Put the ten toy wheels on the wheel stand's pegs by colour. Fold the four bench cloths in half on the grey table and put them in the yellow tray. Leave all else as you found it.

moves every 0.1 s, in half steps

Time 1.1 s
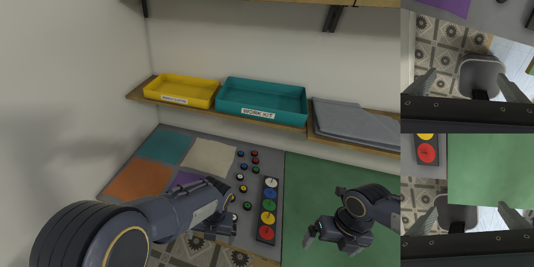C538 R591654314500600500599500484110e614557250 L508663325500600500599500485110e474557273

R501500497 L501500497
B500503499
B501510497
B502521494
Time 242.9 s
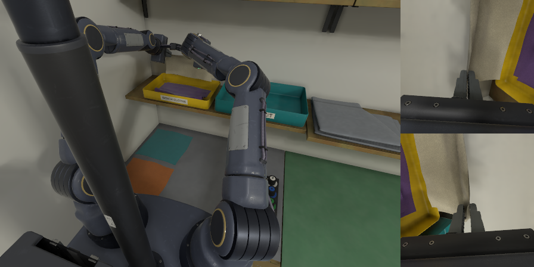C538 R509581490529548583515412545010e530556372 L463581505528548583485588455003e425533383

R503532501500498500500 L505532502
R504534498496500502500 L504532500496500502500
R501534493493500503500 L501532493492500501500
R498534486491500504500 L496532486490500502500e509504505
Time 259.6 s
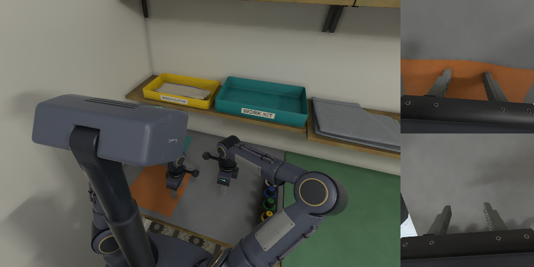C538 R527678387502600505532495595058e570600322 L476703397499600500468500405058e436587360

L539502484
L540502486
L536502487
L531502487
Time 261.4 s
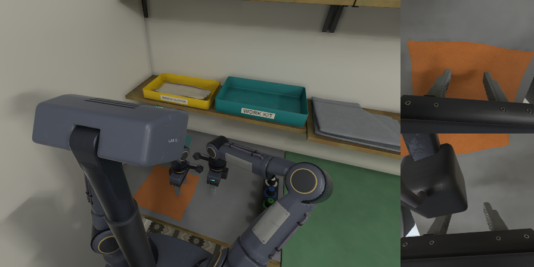C538 R516682388500600501532499595058e568603333 L478695397500600500468500405058e432586357

R456516510 L449488517
R456516510 L449492517
R456516510500500500500 L449494517502500499500
R456518510e484518544 L448496520
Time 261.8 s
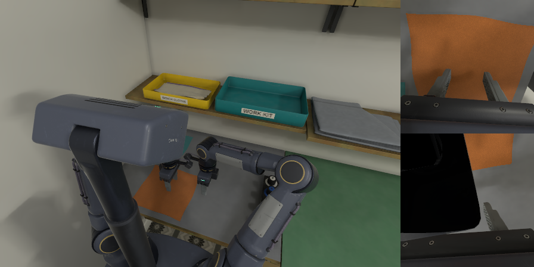C538 R506686390500600500533500595058e564605342 L467693401501600500468500405058e424586356

R456518510 L448500520
R459518511 L449504517
R458516509 L449504517
R459516511 L449504517
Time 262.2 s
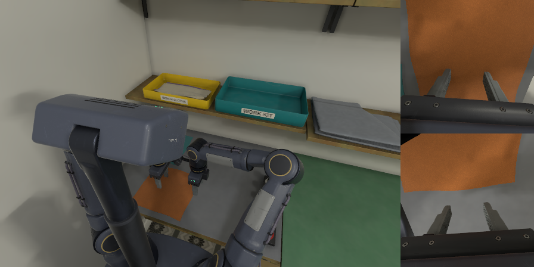C538 R497690393500600500533500595058e559609350 L456694405501600500468501405058e419586356

R459516511 L449506517
R458520509 L449506517
R463524509 L451510518
R470528506 L457514516
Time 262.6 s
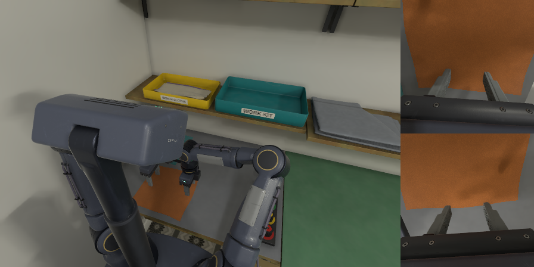C538 R488695395500600500532500595058e553611357 L445695409501600500468500405058e415586356

R482530503 L470524511
R492530501 L484530504e522504521
R498524501 L496528500
R501516497 L499518498
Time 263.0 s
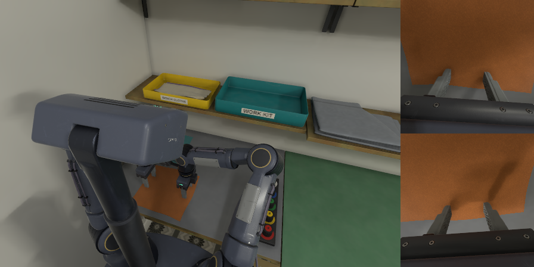C538 R486701396500600500533500595058e550614361 L441701411501600500468500405058e418587360

R501508497 L501508497
hold
hold
hold
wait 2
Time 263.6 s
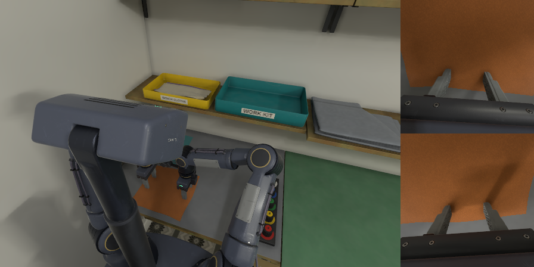C538 R486702396500600500532500595058e550614362 L441702411501600500468500405058e419587360

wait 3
R499500498 L502500499
R499502498 L502502499
R499504498 L500504500
R501506497 L500506500
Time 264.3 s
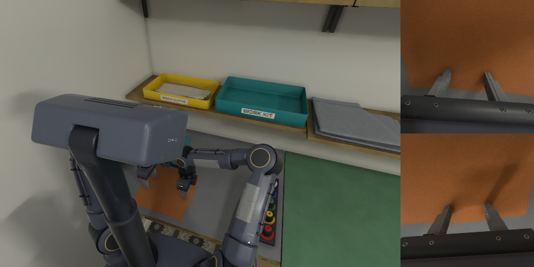C538 R486703396500600500532500595058e550615362 L441703411501600500468500405058e419587361

R501506497
hold
L500504500
hold
R501506497500500500492 L500504500500500500492
hold
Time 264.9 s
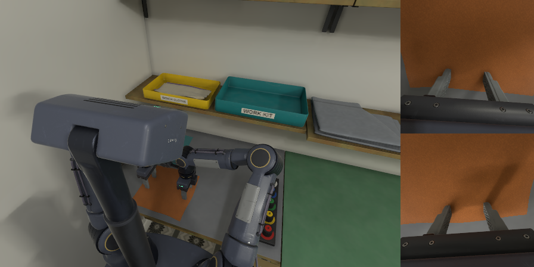C538 R486703396500600500532500595058e550615362 L441703411500600499468500405058e419587361

R501504497
hold
hold
hold
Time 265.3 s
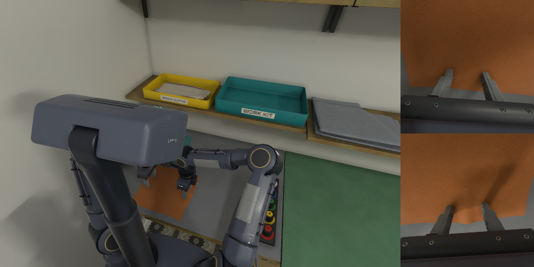C538 R486703396500600500532500595051e550615362 L441703411501600500468500405051e419587361

hold
hold
R502506499500500500493 L500504496500500500493
hold
R502504499
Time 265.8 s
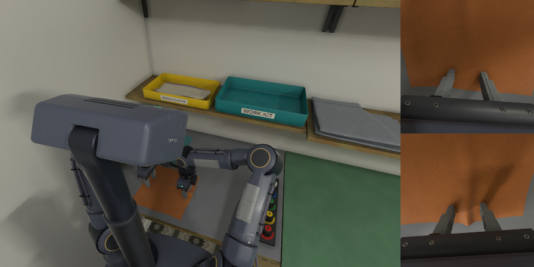C538 R486703396500600500532500595045e550615362 L441703411500600500468500405045e419587361

hold
R500504500500500500493 L499504498500500500493
hold
L499506498
R501506497
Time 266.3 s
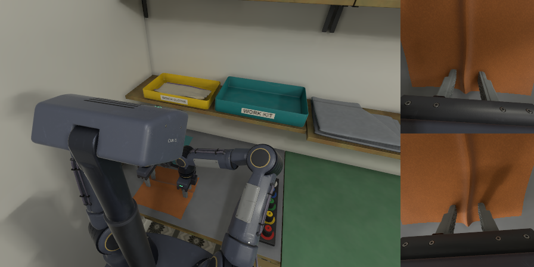C538 R486703396500600500532500595038e550615362 L441703411500600500468500405039e419587361

R501506497500500500493 L499504498500500500492
hold
hold
R499504498
R499504498500500500492 L501506497500500500493
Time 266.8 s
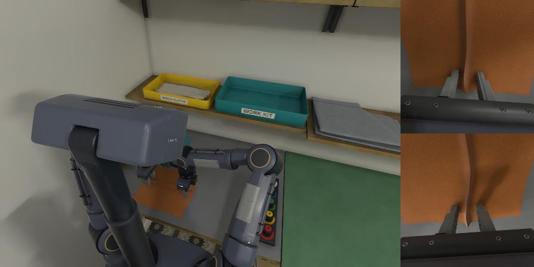C538 R486703396500600500532500595032e550615362 L441703411500600500468500405032e419587361

hold
R502506499
L498504496
R502504499500500500493 L498504496499500498492
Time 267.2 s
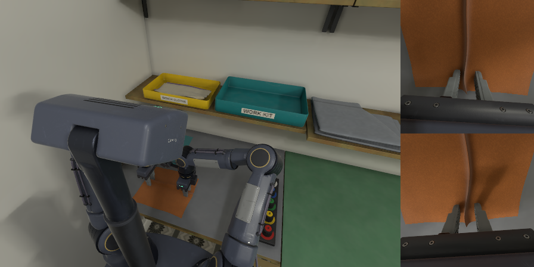C538 R486703396500600500532500595020e550615362 L441703411500600500468500405020e419587361

hold
L501506497
R501506497
R501506497500502500492 L501504497500502500492
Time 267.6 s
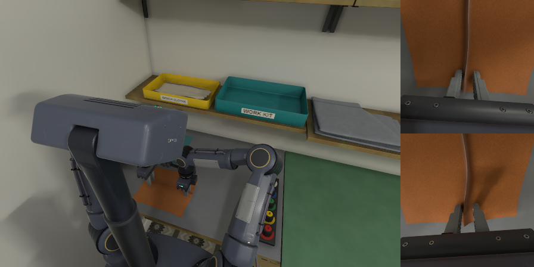C538 R486703396500600500532500595013e550615362 L441703411501600500468500405013e419587361

hold
R501504497500500500500 L501504497500500500500
hold
R501506497500500500496 L501506497500500500496
hold
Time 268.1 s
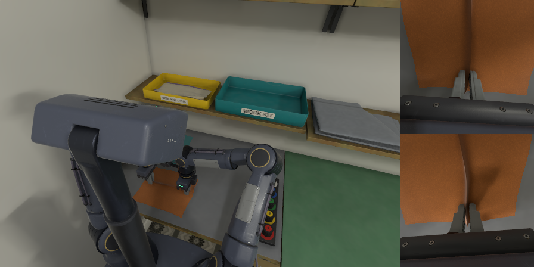C538 R486703396500600501533499594008e550615362 L441703411500600500468500405008e419587361

L498504496
hold
hold
L500506496
R501504497
hold
R501506497
L500504496
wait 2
R501504497 L500506496
hold
R501506497500500500495
L500504496
hold
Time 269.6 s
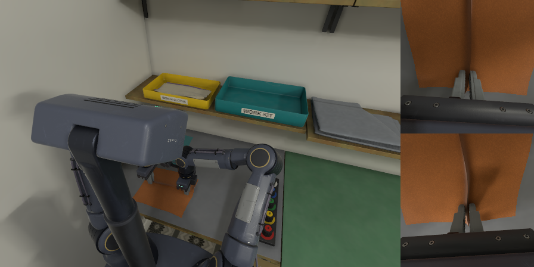C538 R486703396500600500533500594005e550614362 L441703411500600500468500405008e419587361

hold
R502504499 L500506496
hold
hold
R502506499
hold
L498504496
hold
L500506496
R502504499
hold
hold
R502506499 L500504496
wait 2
L500506496
R502504499
hold
R502506499
L498504496
hold
L500506496
R502504499
hold
R502506499
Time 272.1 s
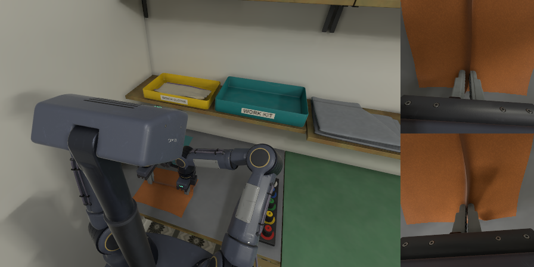C538 R486703396500600500533500594002e550614362 L441703411501600500468500405008e419587361

L500504496
hold
hold
R502504499 L500506496
hold
hold
R502506499
L498504496
hold
hold
R502504499 L500506496
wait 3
L500504496
R502502499 L498502496
hold
hold
L500502496
L500502496500500500495
hold
hold
